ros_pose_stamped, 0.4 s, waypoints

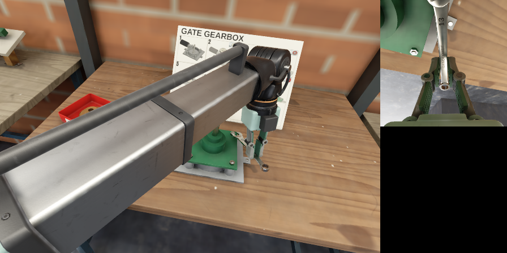R 795 -83 92, -7 -20 -98, 82 -56 5, 12. Base. Camera 384 -172 512, 59 44 -68, 64 -76 6
pose: {position: {x: 0.7954, y: -0.0827, z: 0.0922}, orientation: {x: 0.881, y: 0.462, z: -0.078, w: 0.070}}
gripper: {position: 0.0124}
base: {forward: 0.0000, left: 0.0000, turn_left: 0.000}

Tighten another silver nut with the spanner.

pose: {position: {x: 0.7546, y: -0.0717, z: 0.1910}, orientation: {x: 0.780, y: 0.617, z: -0.063, w: 0.083}}
gripper: {position: 0.0000}
